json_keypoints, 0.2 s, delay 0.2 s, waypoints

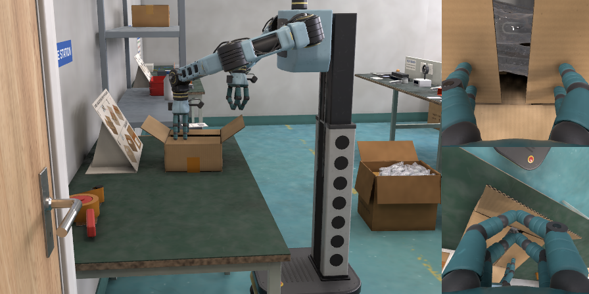R 290 -22 967, 6 15 -99, -48 87 11, 0, tips 19 -4 130, 19 6 130, -19 4 130, -19 -5 130. L 516 29 875, 0 0 -100, 7 100 0, 112, tips 18 65 131, 19 -66 131, -19 -66 131, -19 67 131. Base. Camera 519 2045 1328, -8 -97 -25, -100 8 -1
{"right": {"points": [282.7, -40.5, 1085.7, 294.5, -30.7, 966.3, 284.9, -13.3, 968.4], "thumb": [18.8, -3.6, 129.5], "index": [18.6, 5.8, 130.0], "middle": [-18.6, 4.2, 130.3], "ring": [-18.6, -5.2, 130.1]}, "left": {"points": [516.2, 29.4, 994.7, 521.1, 95.2, 874.7, 511.4, -36.2, 874.6], "thumb": [18.5, 65.4, 131.1], "index": [18.6, -66.1, 131.3], "middle": [-18.6, -66.4, 130.9], "ring": [-18.6, 66.8, 131.0]}, "base": [0.0, 0.0, 0.000]}

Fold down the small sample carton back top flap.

{"right": {"points": [229.1, -26.6, 1073.4, 240.7, -20.7, 953.7, 239.2, -0.5, 956.3], "thumb": [18.8, 2.4, 126.5], "index": [18.6, -4.2, 124.0], "middle": [-18.6, -6.8, 123.3], "ring": [-18.6, 5.8, 124.1]}, "left": {"points": [516.9, 28.7, 992.4, 521.9, 95.1, 872.8, 512.1, -36.2, 871.9], "thumb": [19.4, 64.2, 132.8], "index": [18.6, -65.8, 131.2], "middle": [-18.6, -65.6, 131.5], "ring": [-18.6, 61.8, 132.0]}, "base": [0.0, -0.1, 0.000]}
